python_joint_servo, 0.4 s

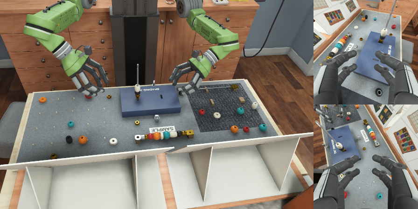R joints 18 -1 85 16 81 -119 48, 590 -189 184, 22 61 -76, 94 -34 0, 30, tips 18 -23 147, 18 23 147, -18 23 147, -18 -23 147. L joints 15 -20 74 41 90 -109 41, 542 106 122, 26 -78 -57, -95 -32 0, 41, tips 18 29 146, 18 -29 147, -18 -29 146, -18 29 146. Torso joints 801. Base. Camera 1249 -132 757, -69 16 -71, 16 99 6
right.servo_j([0.310, -0.019, 1.492, 0.277, 1.410, -2.069, 0.844])
right.gripper.move(0.030)
right.move_thumb(0.018, -0.023, 0.147)
right.move_index(0.018, 0.023, 0.147)
right.move_middle(-0.018, 0.023, 0.147)
right.move_ring(-0.018, -0.023, 0.147)
left.servo_j([0.258, -0.347, 1.285, 0.715, 1.570, -1.898, 0.717])
left.gripper.move(0.041)
left.move_thumb(0.018, 0.029, 0.146)
left.move_index(0.018, -0.029, 0.147)
left.move_middle(-0.018, -0.029, 0.146)
left.move_ring(-0.018, 0.029, 0.146)
torso.move(0.801)
base.move(0.000, 0.000, 0.000)

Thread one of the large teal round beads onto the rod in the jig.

right.move_thumb(0.018, -0.024, 0.147)
right.move_ring(-0.018, -0.023, 0.146)
left.servo_j([0.451, -0.172, 1.198, 0.600, 1.583, -1.933, 0.679])
left.gripper.move(0.042)
